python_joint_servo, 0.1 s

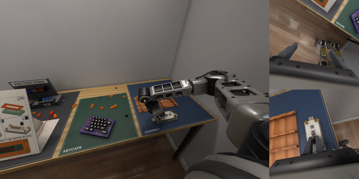R joints 76 57 -99 113 -116 109 164, 349 -359 867, -16 -58 -80, -96 27 0, 11. L joints 0 115 17 129 -60 87 -139, 296 313 1080, 0 0 -100, 0 -100 0, 110. Torso joints 411. Base. Head -29 36. Camera 116 -41 1301, 71 -39 -58, -48 -88 0
right.servo_j([1.325, 1.003, -1.730, 1.964, -2.024, 1.905, 2.854])
right.gripper.move(0.011)
left.servo_j([0.003, 2.006, 0.291, 2.243, -1.055, 1.513, -2.418])
left.gripper.move(0.110)
torso.move(0.411)
base.move(0.000, 0.000, 0.000)
head.move(-0.499, 0.621)

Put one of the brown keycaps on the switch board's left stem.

right.servo_j([1.318, 1.007, -1.736, 1.965, -2.034, 1.884, 2.837])
right.gripper.move(0.009)
left.servo_j([-0.004, 2.012, 0.296, 2.240, -1.051, 1.510, -2.419])
head.move(-0.498, 0.621)
